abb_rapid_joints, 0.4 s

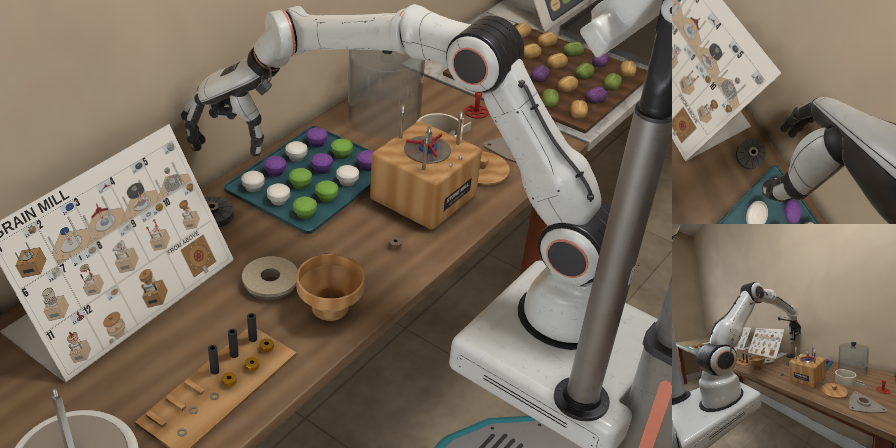R joints -5 32 76 8 46 -45, 790 131 173, -1 0 -100, 90 44 -1, 101, tips 21 6 177, 34 128 178, 9 128 178, -14 57 94, -30 56 84. Torso joints 456. Base. Camera -419 1211 1275, 50 -59 -63, -76 -65 1
MoveAbsJ [-4.8,31.9,76.0,8.3,45.6,-45.2], vmax, fine, tool0;
g_MoveTo 100.7;
Set_thumb [21.4,5.9,176.8];
Set_index [33.8,127.7,178.2];
Set_middle [8.8,128.1,177.8];
Set_ring [-14.1,57.1,94.3];
Set_little [-30.2,55.8,84.3];
Set_torso [455.8];
Set_base [0.0,0.0,0.0];

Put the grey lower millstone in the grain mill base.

MoveAbsJ [-7.4,39.1,74.8,13.1,37.8,-45.2], vmax, fine, tool0;
g_MoveTo 100.8;
Set_thumb [21.5,5.6,176.7];
Set_index [33.9,127.6,178.3];
Set_middle [8.8,127.9,177.8];
Set_ring [-14.9,57.2,93.9];
Set_little [-29.8,55.8,84.3];
